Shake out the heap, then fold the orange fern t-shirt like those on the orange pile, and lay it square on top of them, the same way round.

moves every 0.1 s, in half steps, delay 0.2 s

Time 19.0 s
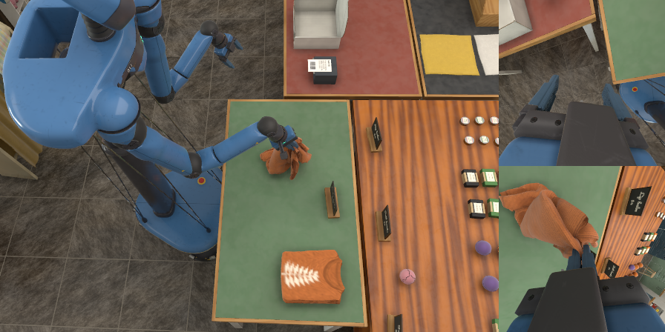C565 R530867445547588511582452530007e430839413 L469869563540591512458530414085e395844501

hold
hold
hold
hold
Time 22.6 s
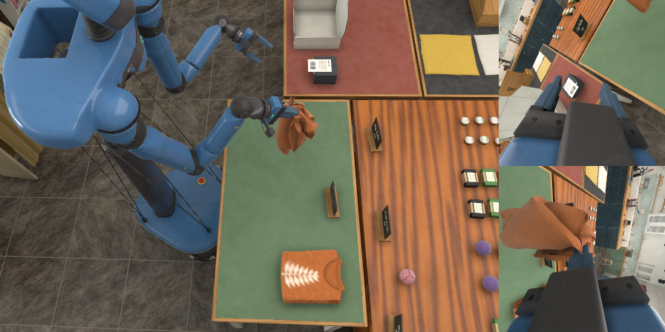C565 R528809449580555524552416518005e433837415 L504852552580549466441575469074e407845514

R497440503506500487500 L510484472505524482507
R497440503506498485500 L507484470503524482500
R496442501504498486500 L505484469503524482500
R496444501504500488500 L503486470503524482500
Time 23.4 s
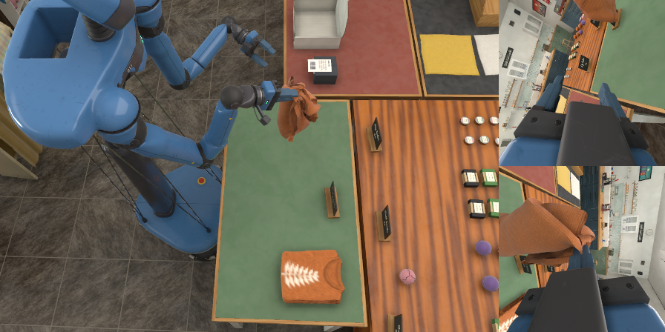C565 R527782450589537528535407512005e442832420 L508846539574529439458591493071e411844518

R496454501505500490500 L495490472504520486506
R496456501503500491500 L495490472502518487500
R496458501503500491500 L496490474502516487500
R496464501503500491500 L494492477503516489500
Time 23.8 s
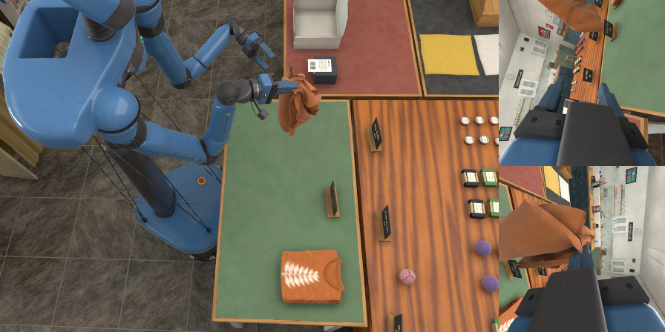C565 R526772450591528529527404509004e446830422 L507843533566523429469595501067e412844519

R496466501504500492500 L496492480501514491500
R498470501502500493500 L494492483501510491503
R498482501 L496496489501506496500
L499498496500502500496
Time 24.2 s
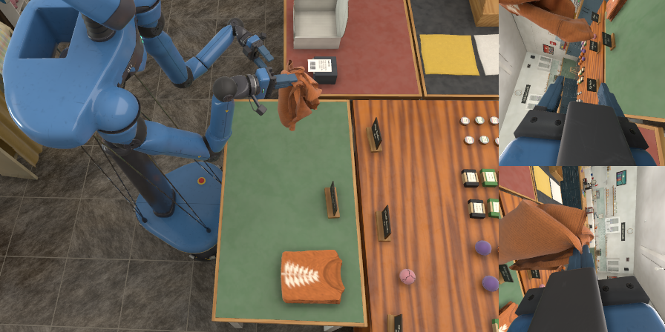C565 R525763451593522529521402507004e449827424 L506841527559518422478597506067e414844520

L500498500500500500500
L498500501
L498500501500500500506
hold
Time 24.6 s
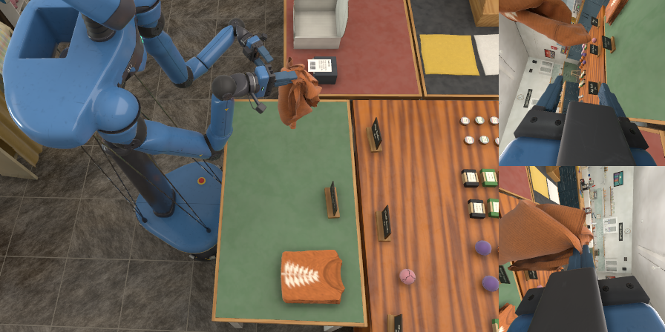C565 R525761451593521529519402507004e450826424 L506841526558517420480598507070e414844520

hold
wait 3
R500632500493500530500
R497744499484500554500
R492678496487500538500
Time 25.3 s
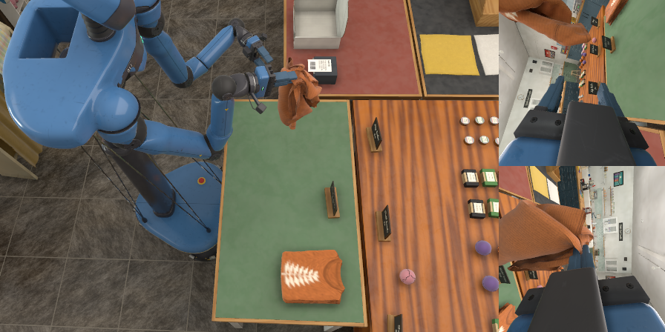C565 R525761451593521529520402507004e450826424 L506841526558517420480598507066e414844520

R495534497497500509500
R503372501508500474500
R506268504515498451500
R501330504511500463500
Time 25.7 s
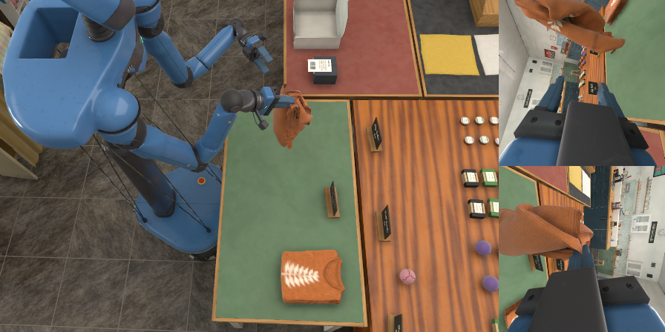C565 R525794450585545527543411514004e436836418 L506841526558517420480598507066e414844520

R498464501503500491500
R497626499494500525500
R496728495485500549500
R494668494489500537500
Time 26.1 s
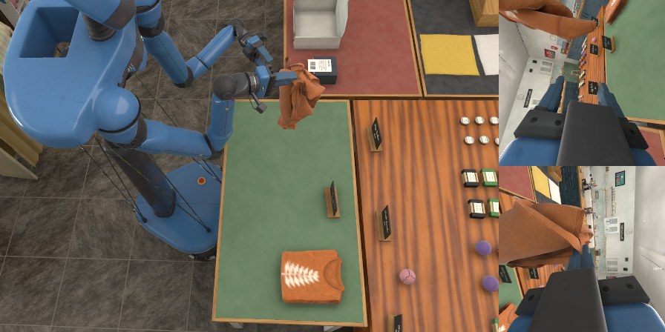C565 R525763451593523530522403507004e450826424 L506841526558517420480598507066e414844520

R494536496497500509500
R503374503508500474500
R506270506515500451500
R501330504511500463500
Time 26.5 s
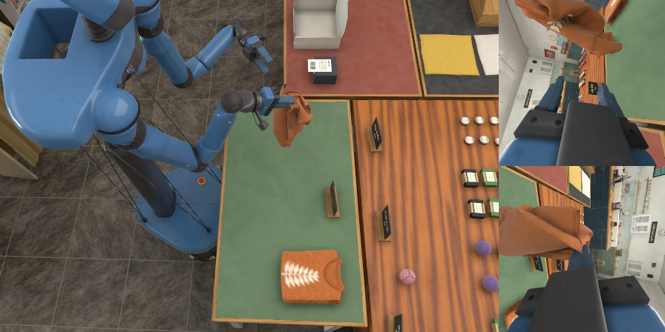C565 R524794450585545527543411514004e436836418 L506841525558517420480598507066e414844520

R498462501503500491500
R497624499492500526500
R494728496485500549500
R492672494489500537500
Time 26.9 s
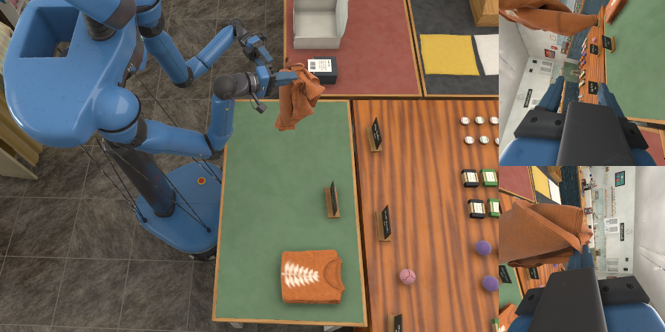C565 R525763451593523530522403507004e450826424 L506841526558517420480598507066e414844520

R496538495497500509500
R503372503508500474500
R506268506515500451500
R501330504511500463500
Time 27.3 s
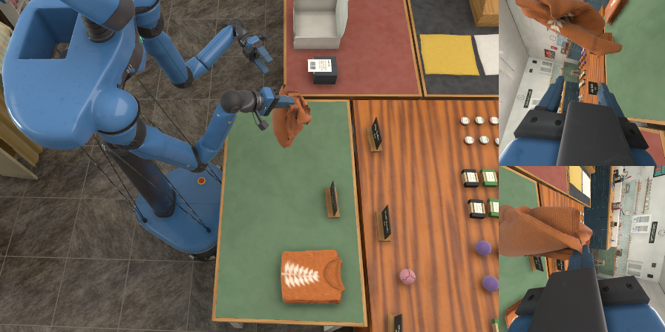C565 R524794450585545527543411514004e436836418 L506841525558517420480598507066e414844519

R500440500
hold
hold
hold
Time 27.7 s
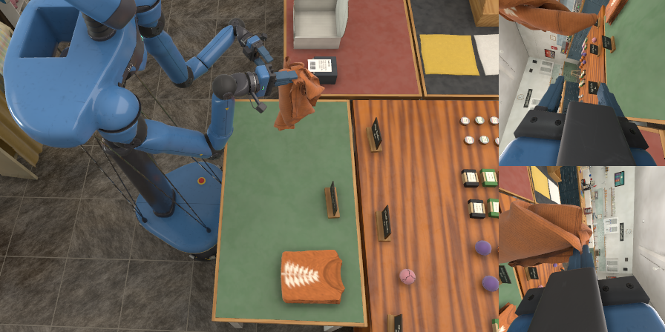C565 R525761451593521530520402507004e451826424 L506841526558517420480598507066e414844520

hold
hold
hold
R499500503 L500500500
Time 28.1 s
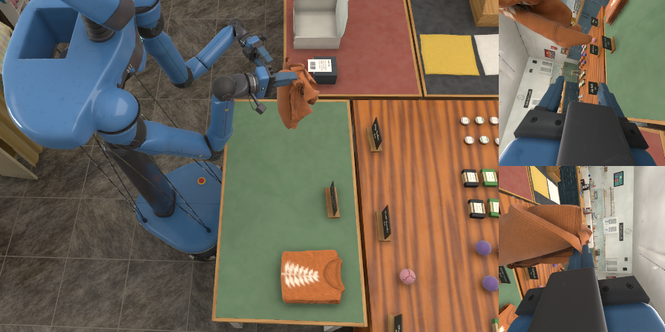C565 R525761450593521530520402506004e450826424 L506841526558517420480598507066e414844519

R499500503
hold
hold
hold
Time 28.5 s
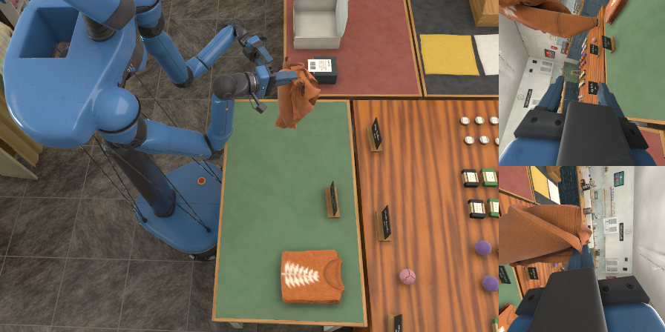C565 R525761451593521530520402506004e450826425 L506841526558517420480598507066e414844520

hold
hold
hold
hold
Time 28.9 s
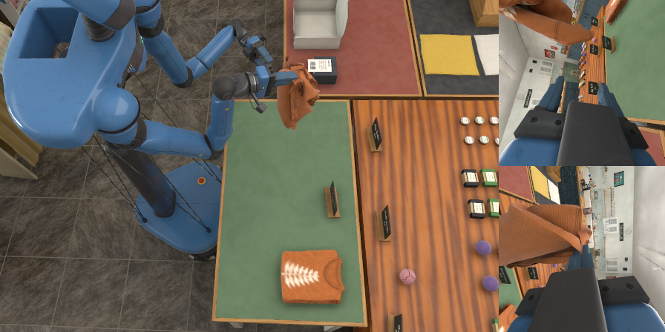C565 R525761451593521530520402506004e450826425 L506841526558517420480598507066e414844520

hold
hold
hold
hold
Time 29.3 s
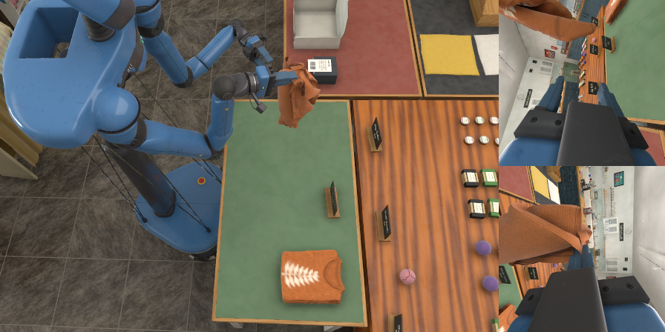C565 R525761451593521530520402506004e450826425 L506841526558517420480598507066e414844520

hold
hold
hold
hold
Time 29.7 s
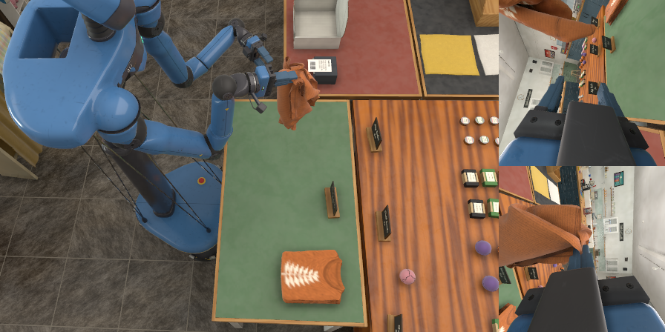C565 R525761451593521530520402506004e450826425 L506841526558517420480598507066e414844520

hold
hold
hold
hold
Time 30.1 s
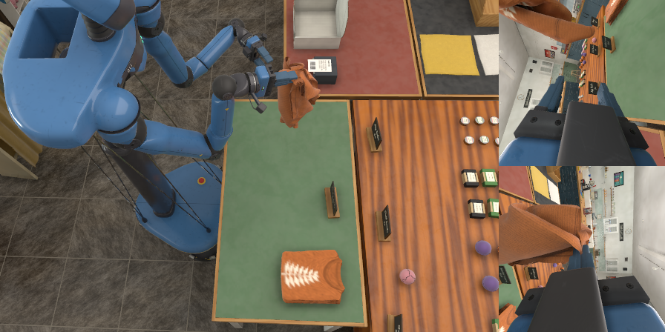C565 R525761451593521530520402506004e450826425 L506841526558517420480598507066e414844520

hold
hold
hold
hold
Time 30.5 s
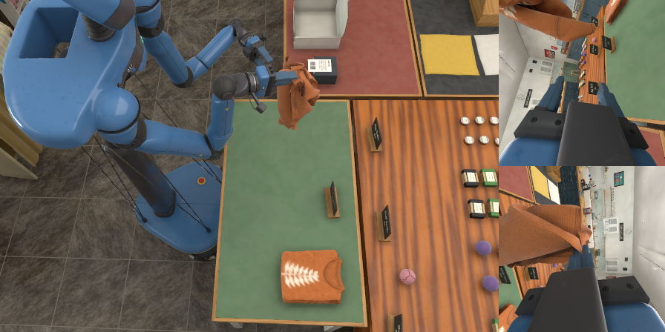C565 R525761451593521530520402506004e450826425 L506841526558517420480598507066e414844520

hold
hold
hold
R504498499499504498500 L500500494497498505500
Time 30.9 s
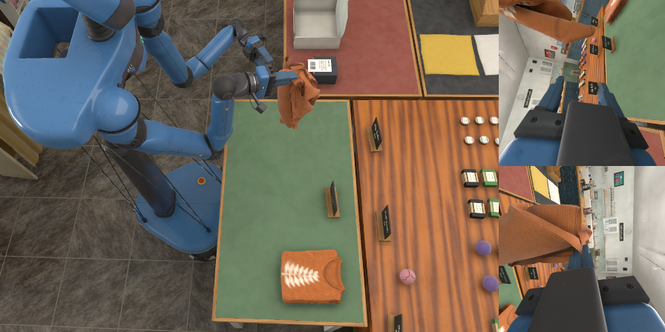C565 R525761451593521530520402506004e450826425 L506841526558517420480598507066e414844520

R506498498499506498500 L502500487493496511503
R508498498502508499500 L503498484490494514500
R510498497502510499500 L503498482490494514500
R510496497500512500500 L502500480489492516495
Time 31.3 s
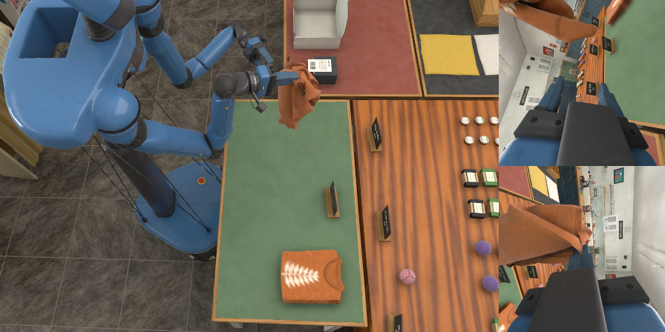C565 R526761451594521527520402506004e450826425 L506841524558518421475597503067e413844519

R510496497500512500500 L502500480487492517500
R511498496499514498500 L503500478487492519500
R511498496499514498500 L505500475487492519504
R513496496500514500500 L505500475486490521500
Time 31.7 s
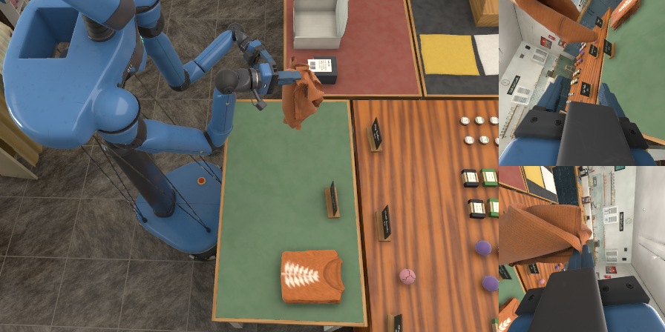C565 R529761450596521518520402504004e450825428 L507841520561518422463592492064e411845516

R513496496502516499500 L504498473484490522500
R513498496502516499500 L504500473484490522500
R513498496500516500500 L504500473483488525500
R513496496500516500500 L503500472483488525500
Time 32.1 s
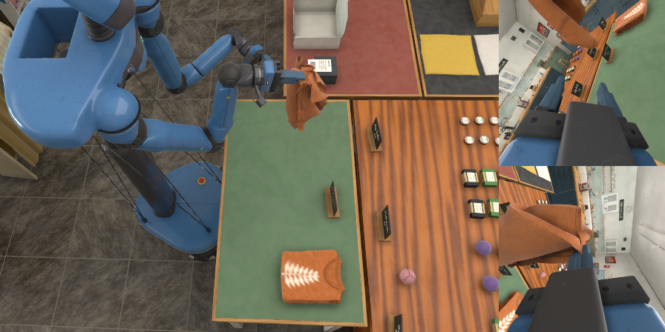C565 R532761449598521507521402501004e450823431 L508841514563520425449583479063e408845513

R513496494499518498500 L503500472483490525503
R513498494499518498500 L503500472482490523500
R513498496500516500500 L503500472483488525497
R513496496500516500500 L503500472483488525500
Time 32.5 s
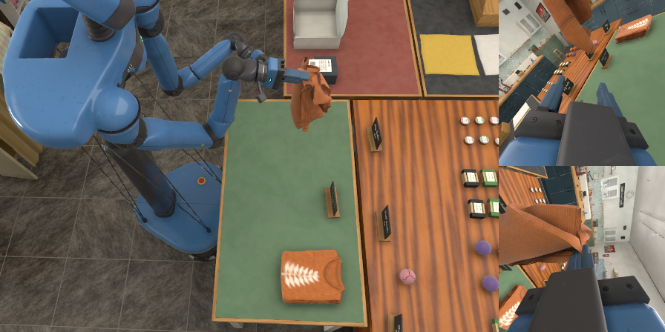C565 R535760448598520494520402499004e451822434 L509841508565522428437568464064e404845510

R513496494502516499500 L505500471485490524493
R513498496502516499500 L503502472485490524500
R513498496500516500500 L503500472482490523500
R511498496500516500500 L504500473484490522500
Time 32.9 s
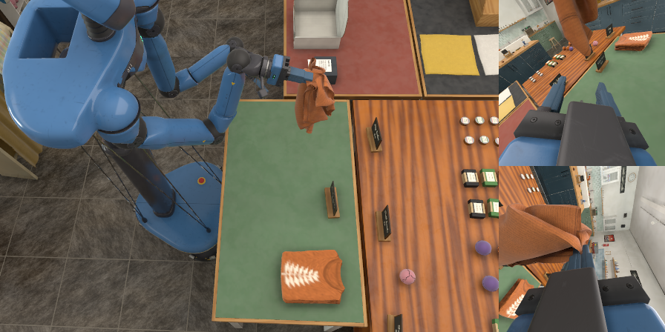C565 R538760447596521482520402496004e452819437 L510841501567526430429550450059e401845509

R511498494500516500500 L505500475484490522500
R511496494499516498500 L503500476484490522500
R510496497499514498500 L502500474486490521503
R510498497500512500500 L503500476487492519500
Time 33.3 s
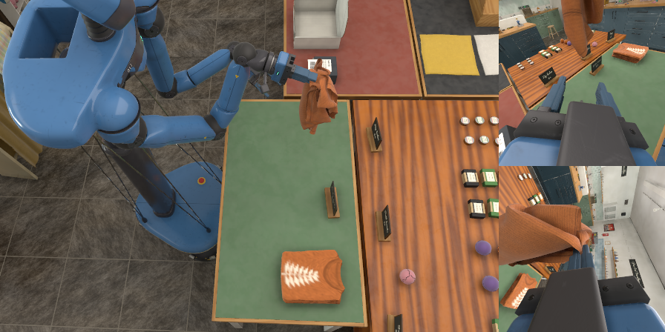C565 R541759446593521470520402494004e453817440 L511842495568529432426530439059e399845508

R510498497500512500500 L501500479487492517500
R508498498502512499500 L502500480489492516496
R506498498502510499500 L503500482490494516500
R505498496500510500500 L501500485490494514500
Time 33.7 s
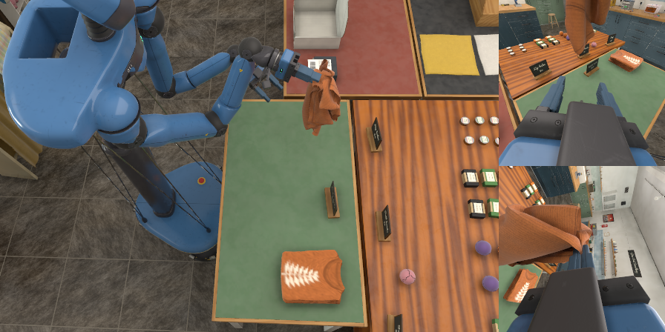C565 R543759445590521461519402492004e455814442 L512842490568532434428512432062e398845508

R505498496500508500500 L499500485491496511505
R504498499 L499500492496498506500
R499498498499502498500
hold
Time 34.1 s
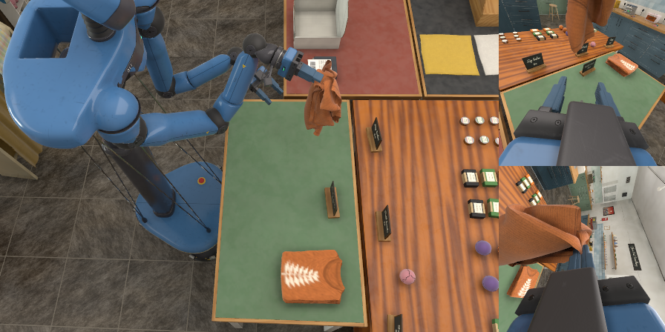C565 R545759445587521456519402490004e456812443 L512842487567534434430500429057e398845508

hold
hold
hold
hold
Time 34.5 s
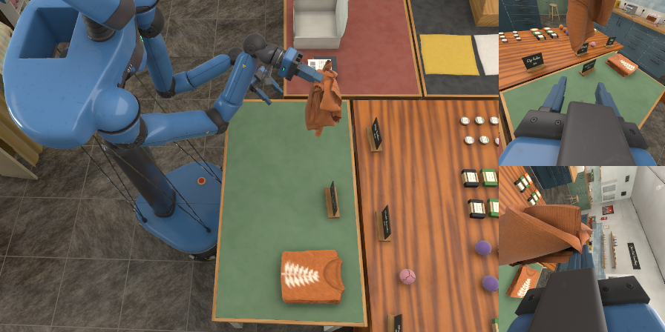C565 R545759445587520455518402491004e456812443 L512842487567534434430500429057e398845508

hold
R499498498
hold
R499498498
hold
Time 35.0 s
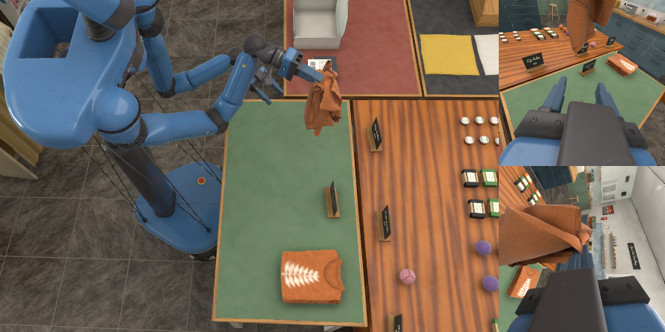C565 R545759445587520455518402491004e456812443 L512842487567534434430500429057e398845508

hold
hold
hold
hold
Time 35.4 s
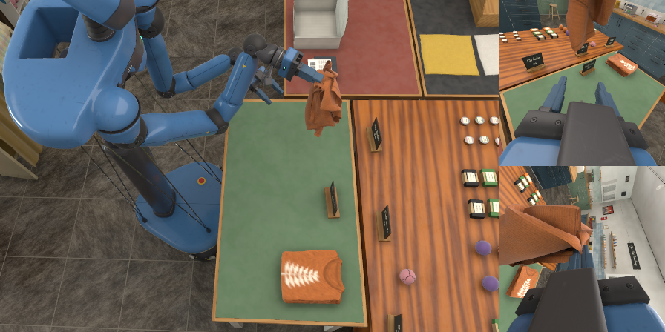C565 R545759444587520455518402491004e456812443 L512842487567534434430500429057e398845508

hold
hold
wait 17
R499496503500502500500 L501490491497498499503
R499492504500504500500 L505478484496496495500
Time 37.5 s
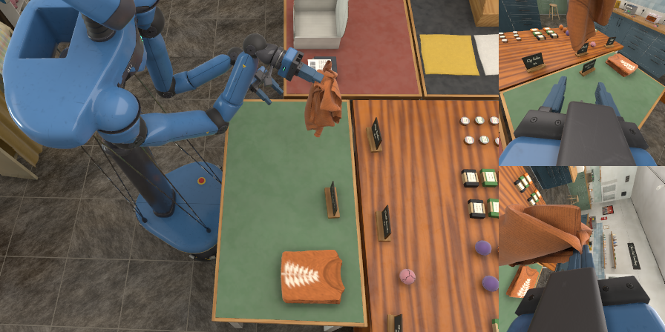C565 R545759444587520455518402491004e456812443 L512842487567534434430500429057e398845508

R501490504502506499500 L506470481495496491500
R501488504502506499500 L506466479492494490497
R500488506500508500500 L506464475491494490500
R501488508500508500500 L508460472490494489493
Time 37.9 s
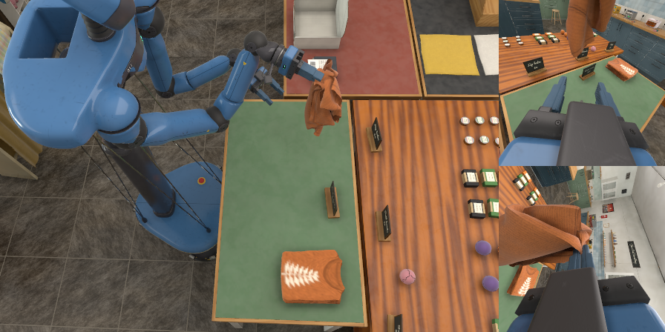C565 R545758445586521453518402490004e457810445 L514838484570530435432501427057e397845509

R501486508500508500500 L510456472491494486500
R501486508500508500500 L509456470491494486500
R501486508499510498500 L509454470489492487500
R501486508499510498500 L508452468489492487500
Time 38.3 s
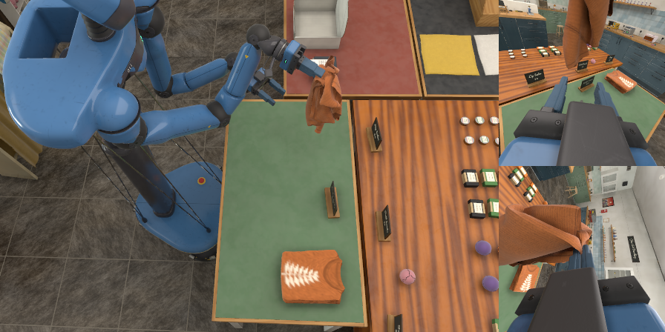C565 R545755447583521448518402489004e458806447 L515830478575519437435502424053e396845509

R501484508502510499500 L510454467489492487500
R501484510502510499500 L511454469489492487496
R501486510500508500500 L509454470489492487500
R501488508500508500500 L509454470489494487500
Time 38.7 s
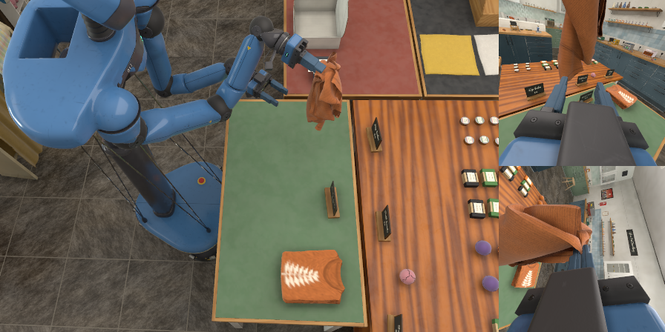C565 R546752449578521442516402487004e460801451 L518819471580506441440502420053e396845510

R500486506500508500500 L507456470492494488505
R501486508500508500500 L506460473492494488500
R500488506499508498500 L506462475492494488500
R500490506500506500500 L505466477492494490500
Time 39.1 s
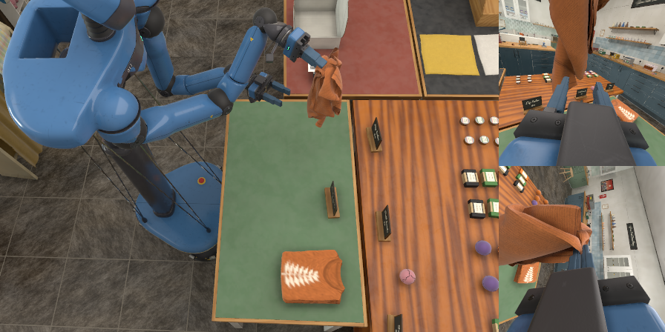C565 R546749451574521437516402487004e461796453 L520809464583494445445501416048e399845510

R502490506500506500500 L504470480493496492500
R501490504502506499500 L503476484496498493503
R499496503 L503486491497498497500
R498498501 L501494497
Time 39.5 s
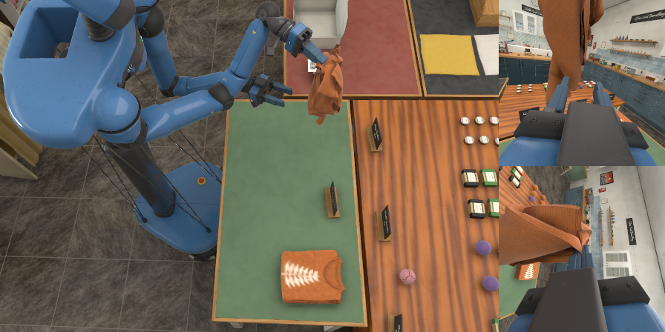C565 R546747452571521432515402486004e462792455 L521802459585484449449501414048e402845510

hold
L498500501500500500497
L497500499
hold
